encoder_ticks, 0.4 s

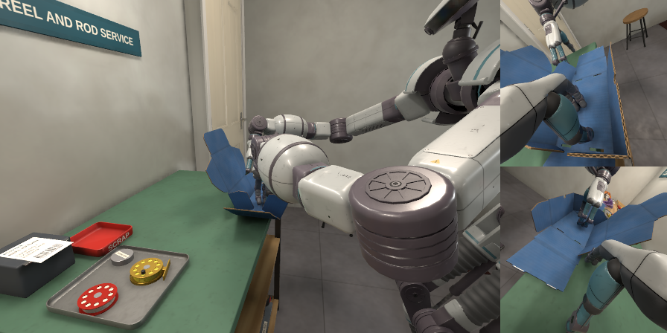R joints 82 46 -51 83 96 -79 -63, 762 -256 849, 2 -1 -100, 3 100 -1, 119, tips 21 -21 148, 30 132 152, 6 137 150. L joints 89 44 -73 109 73 -57 -6, 663 33 843, 0 0 -100, -39 92 0, 50, tips 21 -20 153, 30 -91 154, 6 -91 154. Torso joints 424. Base. Camera 518 856 1211, 23 -94 -27, -97 -23 -1
2977,2574,1472,2991,3143,1150,1326,119,21,-21,148,30,132,152,6,137,150,3058,2549,1223,3294,2877,1404,1978,50,21,-20,153,30,-91,154,6,-91,154,424,0,0,2048

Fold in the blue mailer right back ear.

2957,2616,1470,3095,3142,1182,1381,119,21,-21,148,31,140,147,6,137,150,3044,2551,1217,3286,2870,1421,1966,36,21,-26,153,30,-90,154,6,-92,154,422,0,0,2048
